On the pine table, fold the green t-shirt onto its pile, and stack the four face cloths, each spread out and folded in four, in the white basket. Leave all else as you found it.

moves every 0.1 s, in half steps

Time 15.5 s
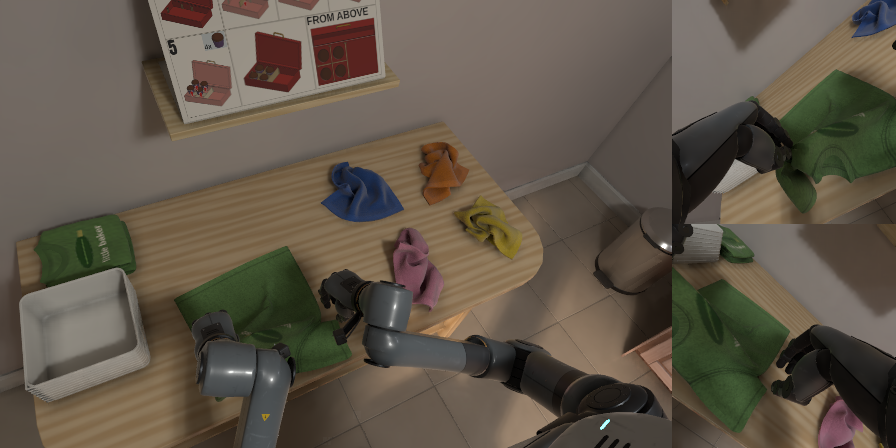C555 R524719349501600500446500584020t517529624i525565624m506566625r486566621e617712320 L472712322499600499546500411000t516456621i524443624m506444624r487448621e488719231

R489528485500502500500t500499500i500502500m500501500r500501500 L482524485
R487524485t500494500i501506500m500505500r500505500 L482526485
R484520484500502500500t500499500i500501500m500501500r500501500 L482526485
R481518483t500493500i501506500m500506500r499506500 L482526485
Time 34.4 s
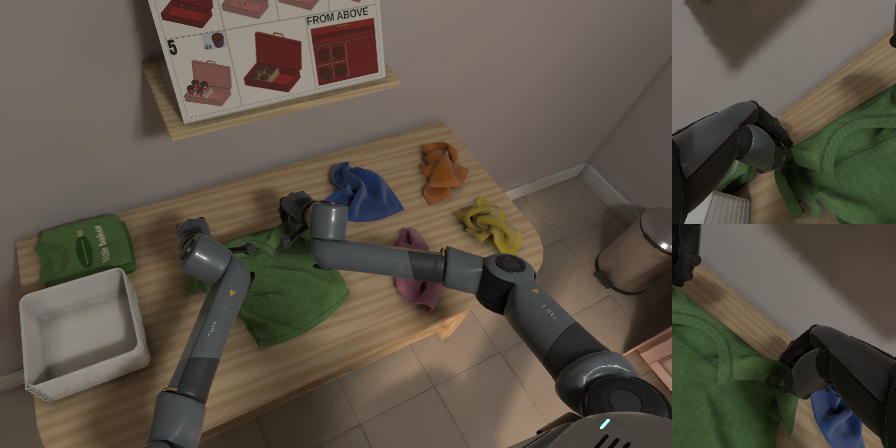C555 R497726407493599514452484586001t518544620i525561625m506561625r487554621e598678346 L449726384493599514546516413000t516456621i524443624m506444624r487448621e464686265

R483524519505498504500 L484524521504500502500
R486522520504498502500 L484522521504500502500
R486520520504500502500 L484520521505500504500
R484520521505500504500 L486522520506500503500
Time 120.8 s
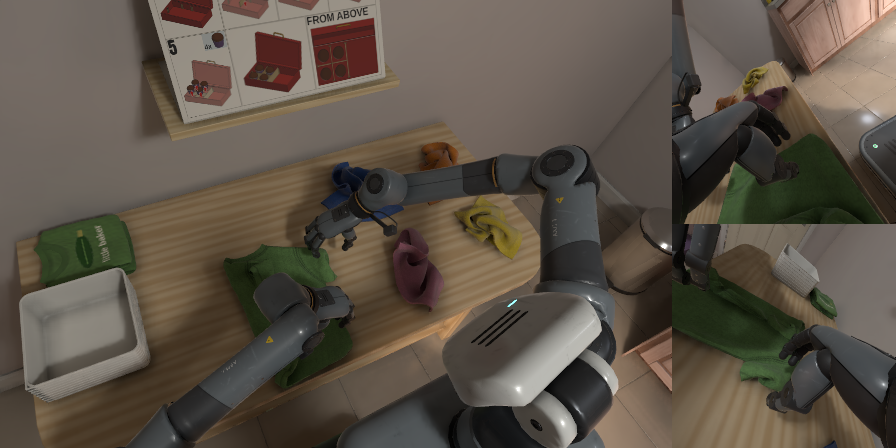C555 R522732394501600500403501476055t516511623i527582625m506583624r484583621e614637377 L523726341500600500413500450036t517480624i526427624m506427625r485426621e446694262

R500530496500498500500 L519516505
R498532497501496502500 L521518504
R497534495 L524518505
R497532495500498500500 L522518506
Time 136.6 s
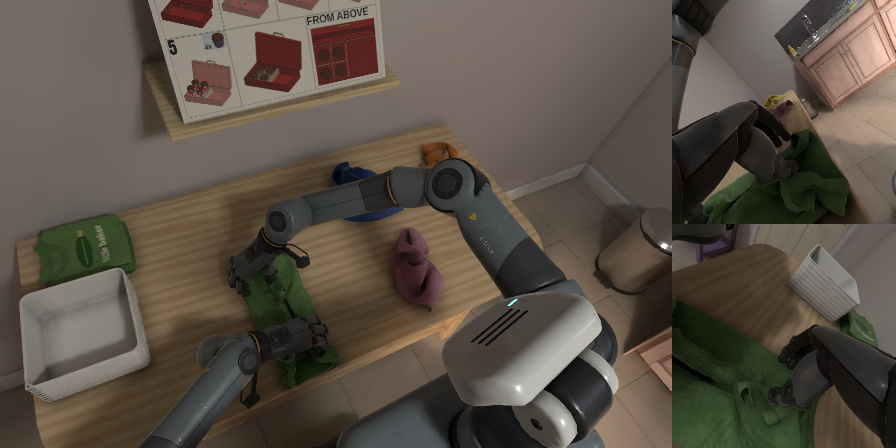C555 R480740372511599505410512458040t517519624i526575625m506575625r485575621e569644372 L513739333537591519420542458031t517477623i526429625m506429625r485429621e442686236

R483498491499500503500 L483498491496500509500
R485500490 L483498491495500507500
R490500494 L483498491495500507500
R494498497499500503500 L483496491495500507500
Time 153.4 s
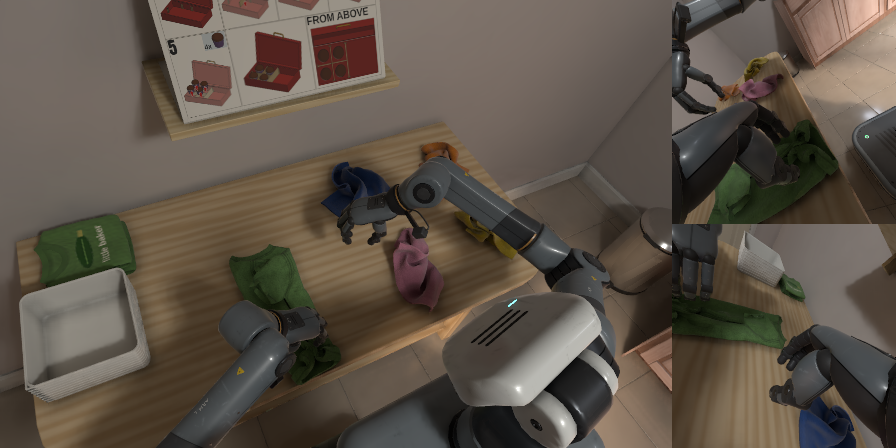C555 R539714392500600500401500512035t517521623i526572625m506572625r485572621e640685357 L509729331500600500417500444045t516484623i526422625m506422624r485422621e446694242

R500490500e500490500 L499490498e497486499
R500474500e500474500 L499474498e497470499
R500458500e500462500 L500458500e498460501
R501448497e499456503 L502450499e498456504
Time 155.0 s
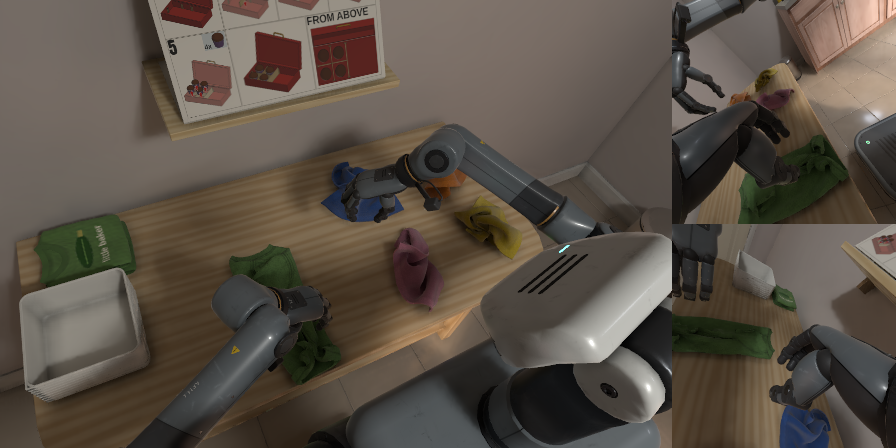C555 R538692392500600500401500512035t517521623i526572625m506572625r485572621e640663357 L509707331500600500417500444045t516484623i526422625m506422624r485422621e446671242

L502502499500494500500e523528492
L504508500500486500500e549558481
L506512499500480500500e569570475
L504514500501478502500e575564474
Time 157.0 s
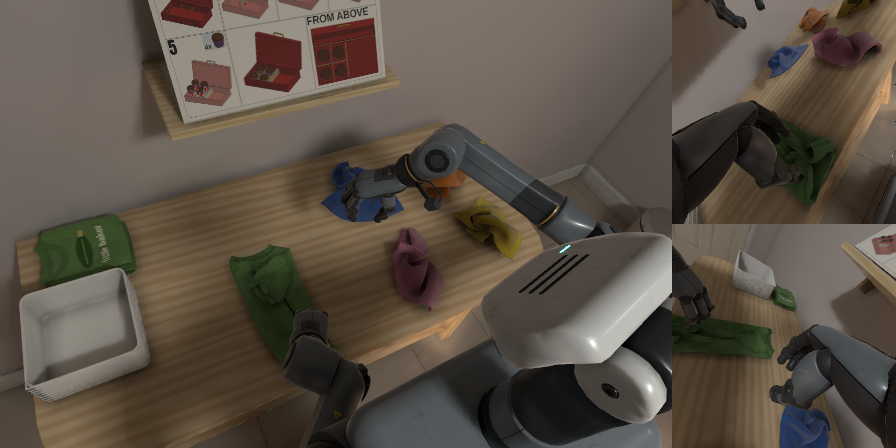C555 R538692392500600500401500512035t517521623i526572625m506572625r485572621e640663357 L515727331500600500503500400045t516484623i526422625m506422624r485422621e496696222

L505520502500476500500
L504522500500476500500
L504520500500476500500
L504520500500476500500
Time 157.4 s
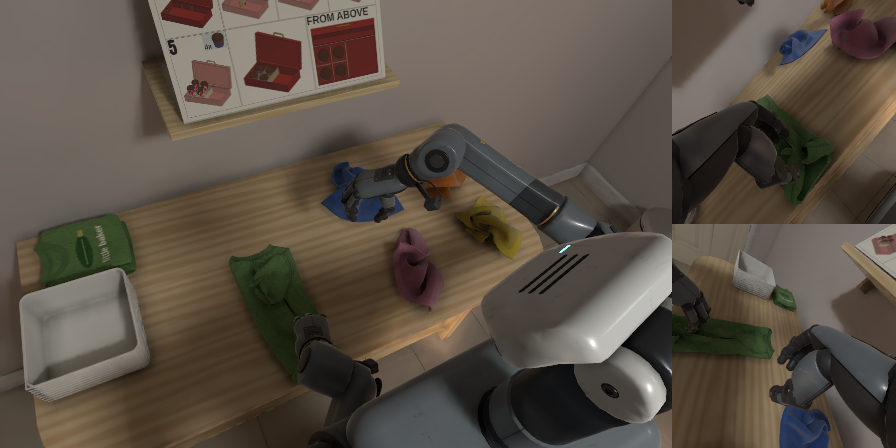C555 R538692392500600500401500512035t517521623i526572625m506572625r485572621e640663357 L516731331500600500521500402045t516484623i526422625m506422624r485422621e504697221

L504520500500476500500
L504520500500478500500
L503520501500480500500
L503518501500480500500e507502505
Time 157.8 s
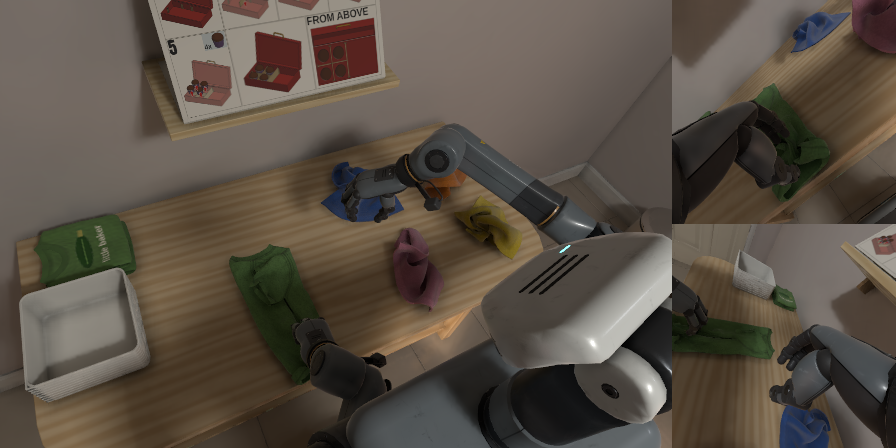C555 R538692392500600500401500512035t517521623i526572625m506572625r485572621e640663357 L517736332500600500537500407045t516484623i526422625m506422624r485422621e511697221

L503516501500482500500e493504508
L503514501500486500500e492504507
L502510499500488500500e500502504
L502508499500490500500
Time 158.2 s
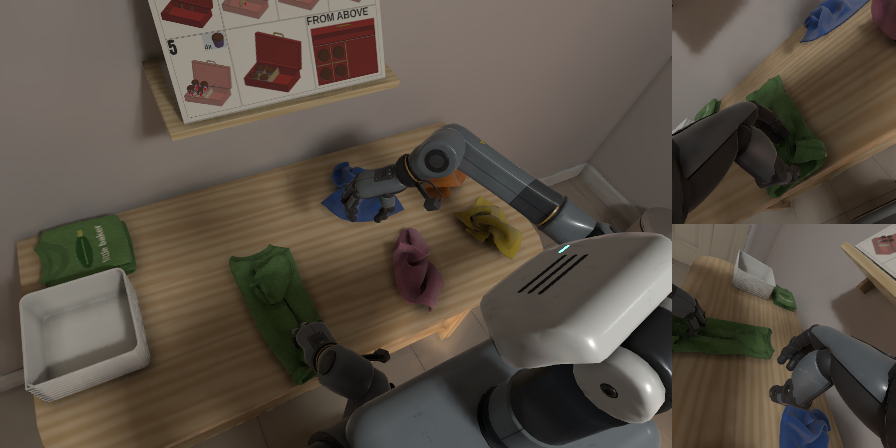C555 R538692392500600500401500512035t517521623i526572625m506572625r485572621e640663357 L518739332500600500548499412045t516484623i526422625m506422624r485422621e510697223

hold
hold
hold
L500502500
L500504500
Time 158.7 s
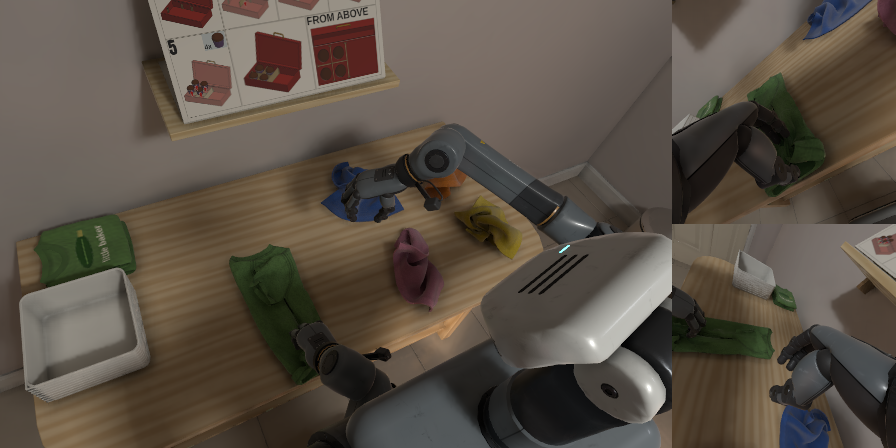C555 R538692392500600500401500512035t517521623i526572625m506572625r485572621e640663357 L518739332500600500550500413045t516484623i526422625m506422624r485422621e511697223

L500506500
L500508500
L500508500
L500508500
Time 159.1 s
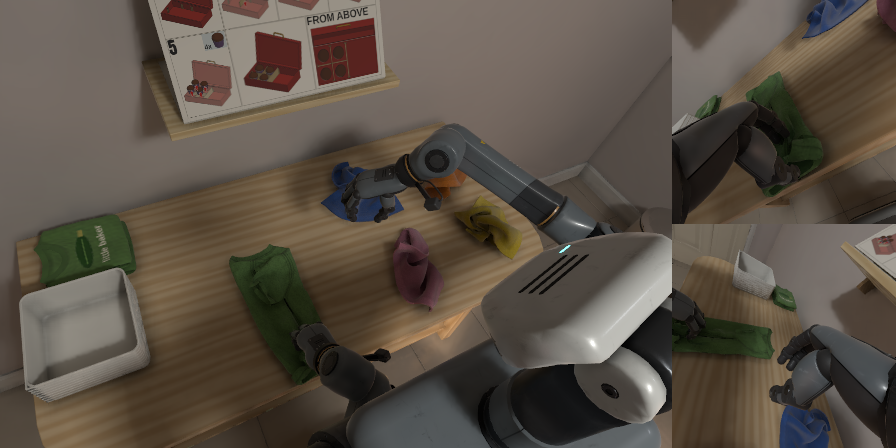C555 R538692392500600500401500512035t517521623i526572625m506572625r485572621e640663357 L518741332500600500550500413045t516484623i526422625m506422624r485422621e511697223

L500508500
L500508500
L500508500
L500508500
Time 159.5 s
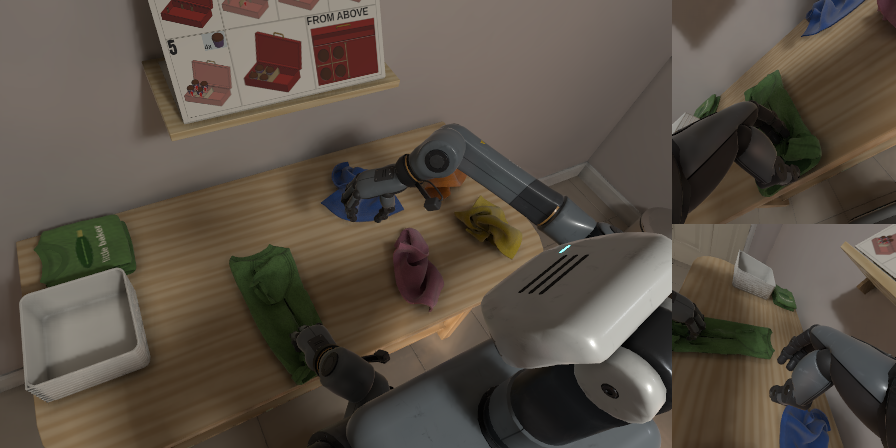C555 R538692392500600500401500512035t517521623i526572625m506572625r485572621e640663357 L518743332500600500550500413045t516484623i526422625m506422624r485422621e511697223

L500508500
L499508498
L499508498
L500508500
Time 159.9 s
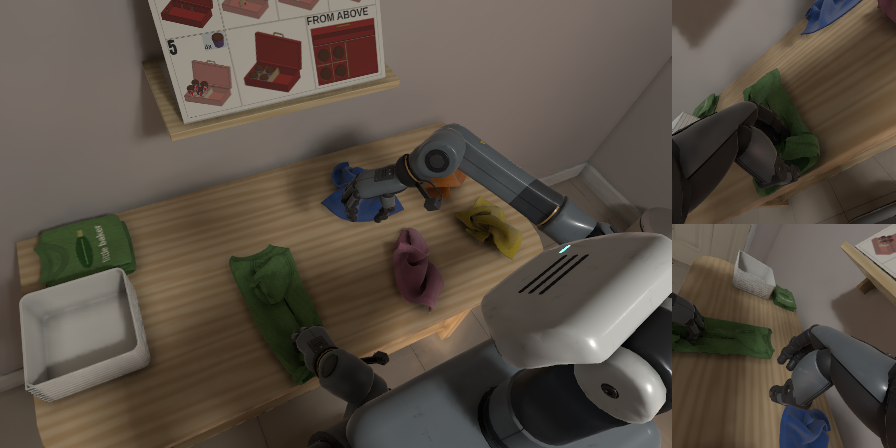C555 R538692392500600500401500512035t517521623i526572625m506572625r485572621e640663357 L518744332500600500550500413045t516484623i526422625m506422624r485422621e510697223

L500508500t500499500i500502500m500502500r500502500
L500508500t501495500m500501500r501506500
Lt501490499i500504499m500502500
Lt501487498i500506499m500503500
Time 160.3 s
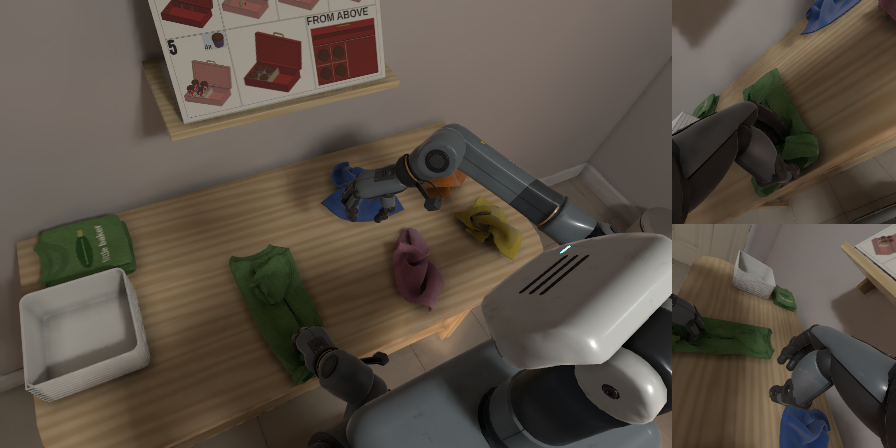C555 R538692392500600500401500512035t517521623i526572625m506572625r485572621e640663357 L518745332500600500550500413040t517480623i526424624m506423624r485426621e510697223

L501508497t501491499r500502500
Lt500497500i500503500r500502500
Lt500501501m500502501r500503500
L501508497t500503501r500503500
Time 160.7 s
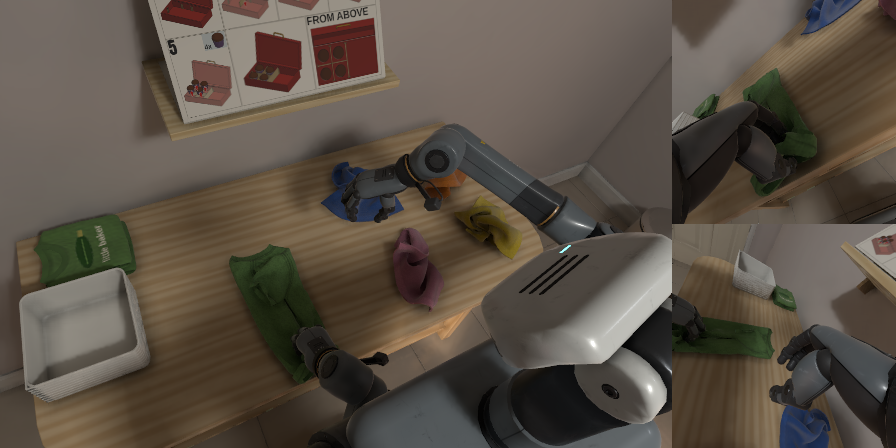C555 R539692392500600500401500512035t517521623i526572625m506572625r485572621e640663357 L518745332500600501550501413030t517473623i526428624m506425624r485430621e510697223

hold
Lt500503500i500500501r500499500
Lt499503501m500502501r500498500
Lt499504501r500497500
Lt500501500i500502500r500499500
Lt500496499m500501500r500503500
Lt501488498i500506499m500502500r500504500
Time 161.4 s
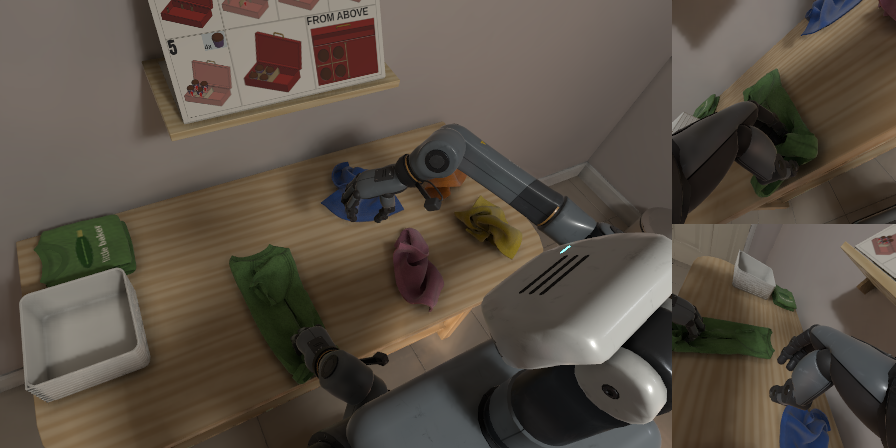C555 R538692392500600500401500512035t517521623i526572625m506572625r485572621e640663357 L518745332500600501550501413032t517476623i526429625m506426624r485430621e510697223

Lt501483496i499509498m500504499
Lt502482495i499511497m500505499r500502500
Lt502483494i499511497m500506499r500502500
L501508497t501486495i499509497m500507499r500502500
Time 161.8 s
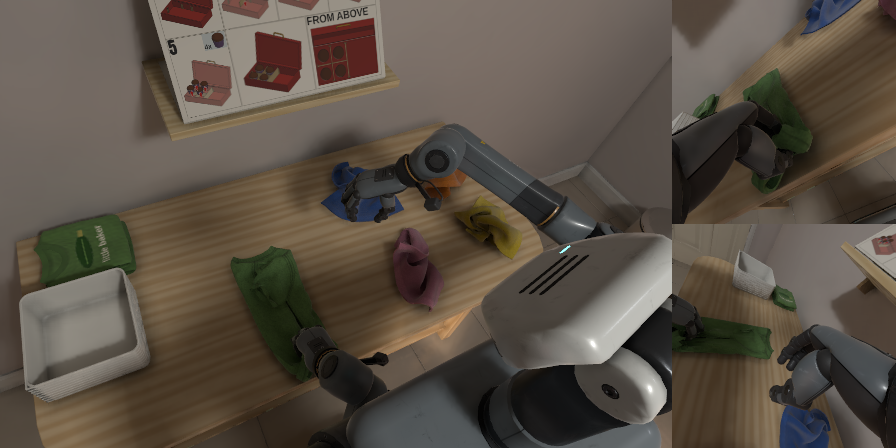C555 R538692392500600500401500512035t517521623i526572625m506572625r485572621e640663357 L518745332500600501550501413009t518460619i525438623m506430623r486433621e510697223

L501508497i499508498r500502500
Lt502486494i499510497m500507499r500503500
L501508497t502484493i499512496m500507499
Lt503481492i499514496m500508499r500503500
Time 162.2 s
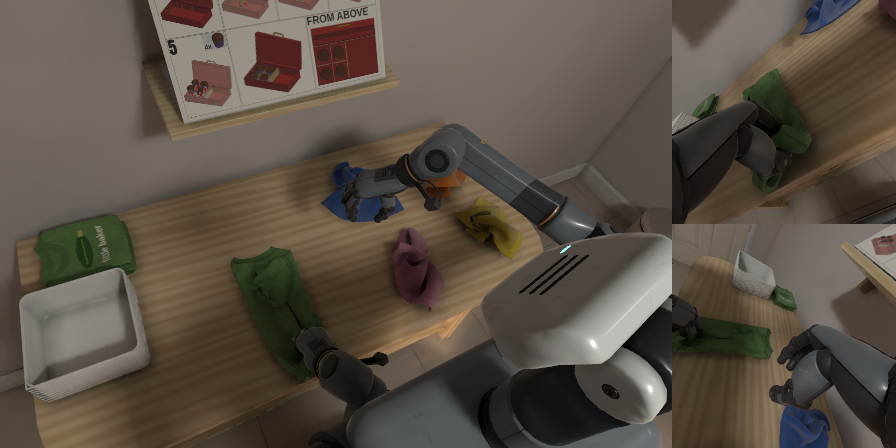C555 R539692392500600500401500512035t517521623i526572625m506572625r485572621e640663357 L518746332500600501550501413005t517458620i525438623m506434622r486436621e510697223

L501508497t503480491i499515495
Lt503479490i499516495m500507499r500503500
L501510497t503478489i499517494m500508498r500503500
Lt504477489i499518494m500508498
L501508497t504476488m500508498r500502500
Li498519493m500508498r500502500
Lt504475487i498520492m500508498r500503500
Lm500509498
hold
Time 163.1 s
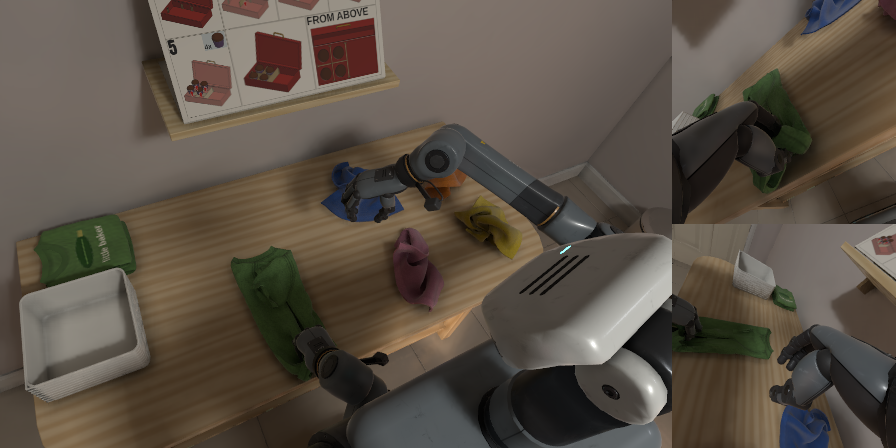C555 R539692392500600500401500512035t517521623i526572625m506572625r485572621e640663357 L518745332500600501550501413003t517458620i525439624m506438623r486441622e510697223

hold
Lt504474486i498520492
Lm500508497
hold
L501508497r500502499
hold
Li498521492
Lr500501500
hold
Lt504473486m500509497
L500498500
L498492501
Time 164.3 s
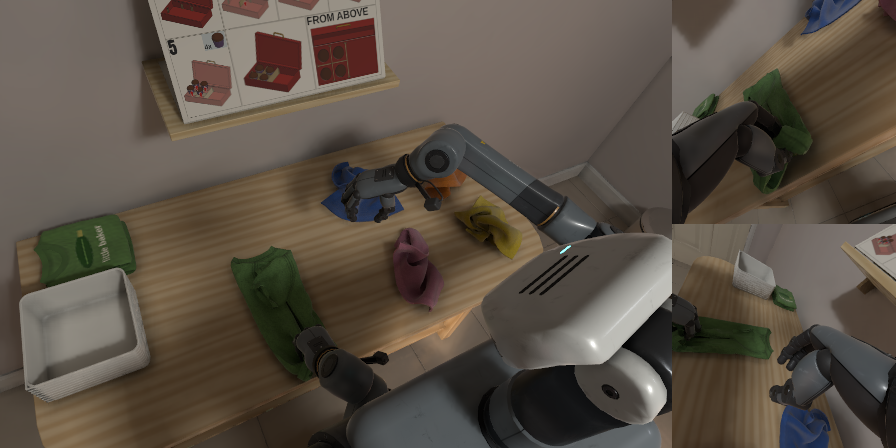C555 R538692392500600500401500512035t517521623i526572625m506572625r485572621e640663357 L518745332500600500550500413002t517458621i525439625m506439623r486442621e510697223

L497486502497500499500t504472486i498522491r500502500e495502507
L496476505496500498500e478506515
L497468506496500498500m500509496e474508519
L495462507496500498500t505472485r500502499e487508521
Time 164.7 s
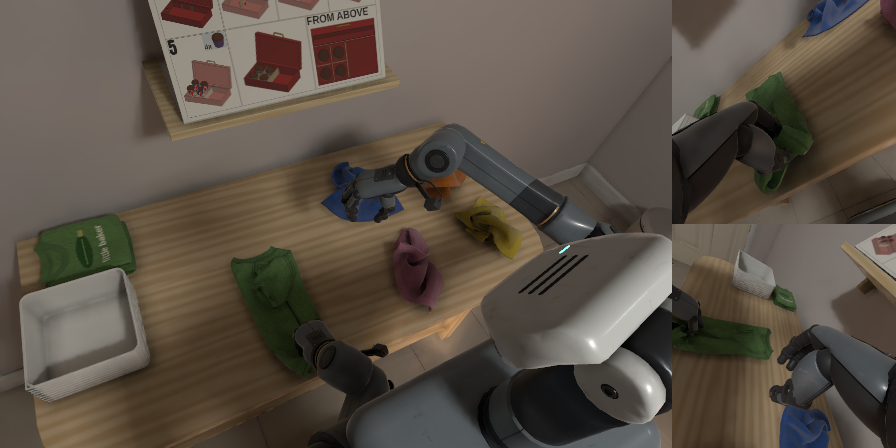C555 R538692392500600500401500512035t517521623i526572625m506572625r485572621e640663357 L517739333501600498550497413002t517458621i525439625m506439624r487443622e507699226

L493462508495500498500i498523490m500510496e500506521
L494464510495500498500e498506524
L493468513496500498500e482508529
L492470514496500498500e474508531
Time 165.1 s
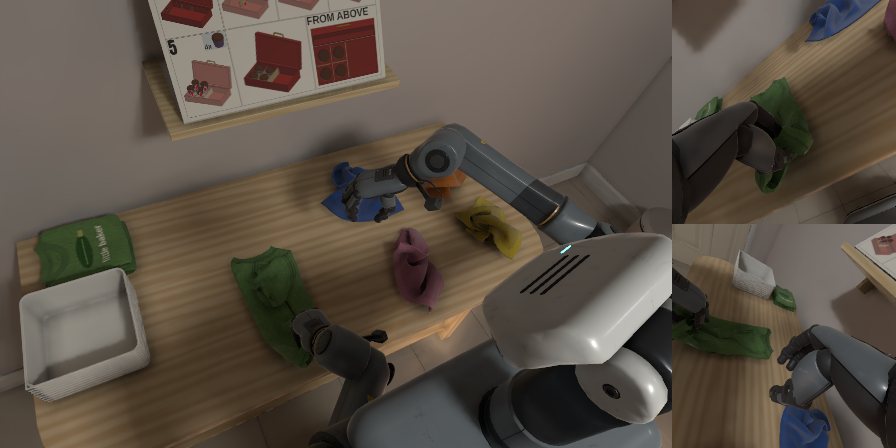C555 R539692392500600500401500512035t517521623i526572625m506572625r485572621e640663357 L516732335503600494550494414002t517458621i525439625m506439624r487444621e505700231

L490472515495500498500t504471484e478508533
L489472518494500497500e473506538
L489472520495500496500e473506541
L485474522495500496500e475504542
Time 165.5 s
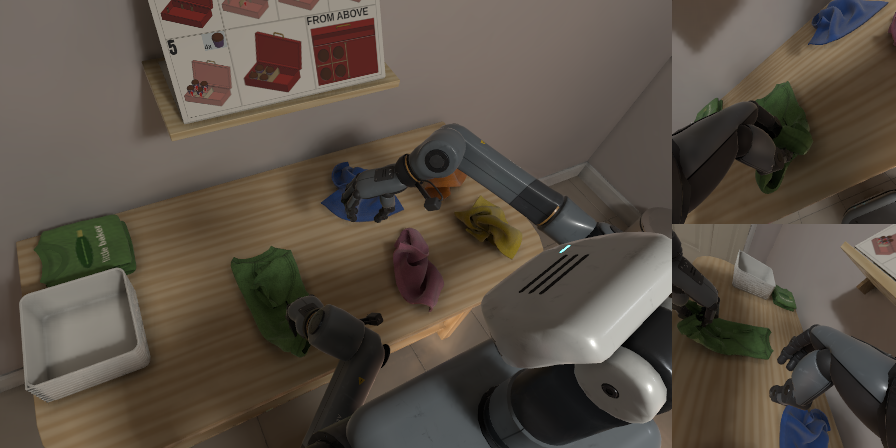C555 R538692392500600500401500512035t517521623i526572625m506572625r485572621e640663357 L513726339505599491550489414002t517458621i525439625m506439624r487444621e500701239

L485476522494500497500e473504545
L484476525494500497500e474502547
L484480525494500497500e485500543
L484482525494500497500e488498539
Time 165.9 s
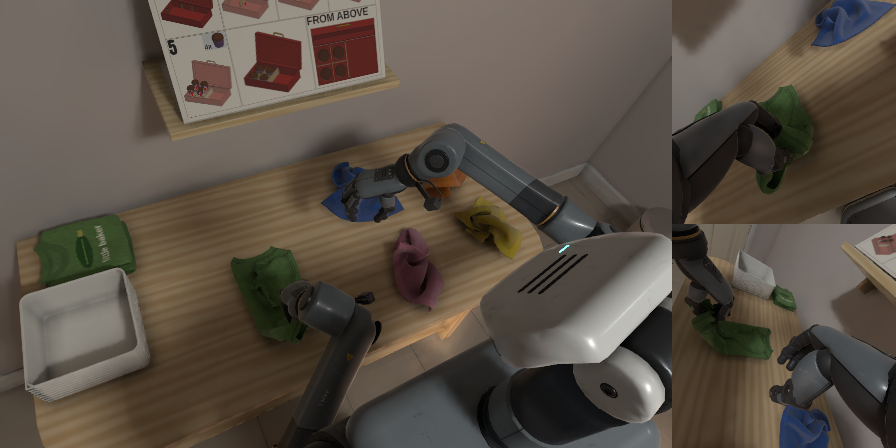C555 R538692392500600500401500512035t517521623i526572625m506572625r485572621e640663357 L510721344508599486549484415002t517458621i525439625m506439624r487444621e495702248

L486486524494500497500e476496539
L483488523495500496500e472496539
L484490525495500496500e482496538
L484492525494500497500e487494537
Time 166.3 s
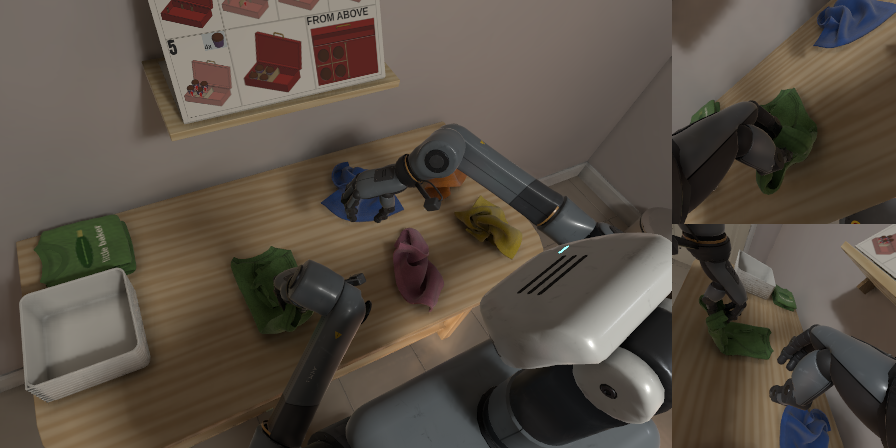C555 R538692392500600500401500512035t517521623i526572625m506572625r485572621e640663357 L507719349511598481549479415002t517458621i525439625m506439624r487444621e491701256

L485492527493500495500e477490541
L484492528493500495500e472488539
L481492527494500497500
L483494526494500497500e487488535
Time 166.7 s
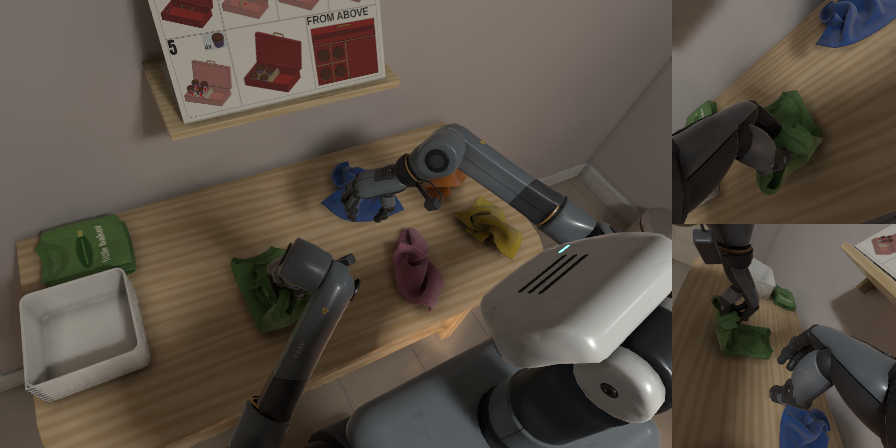C555 R538692392500600500401500512035t517521623i526572625m506572625r485572621e640663357 L503717355513596476548472417002t517458621i525439625m506439624r487444621e486699265

L485496527493500495500e477484536
L484498528493500495500e474482535
L482498529494500497500e484486532
L484502528494500497500
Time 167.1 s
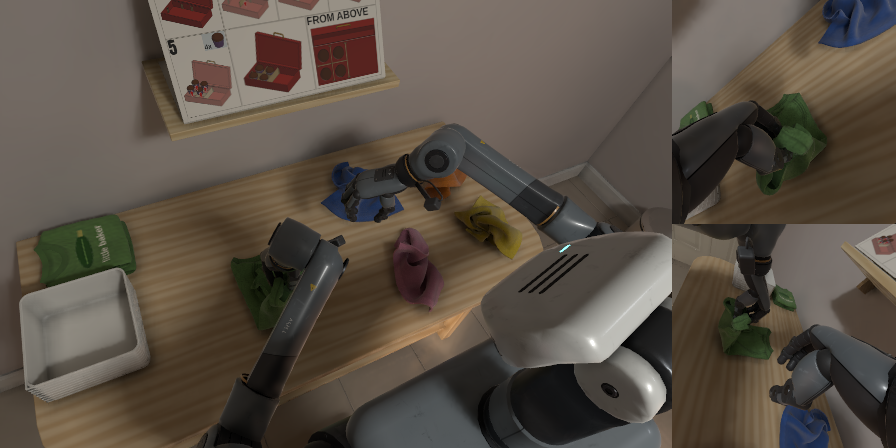C555 R538692392500600500401500512035t517521623i526572625m506572625r485572621e640663357 L500717361516594470547466419002t517458621i525439625m506439624r487444621e482695272

L484504528493500495500
L484508528493500495500e491486528
L484510528493500495500e479482528
L483514526493500495500e476480527
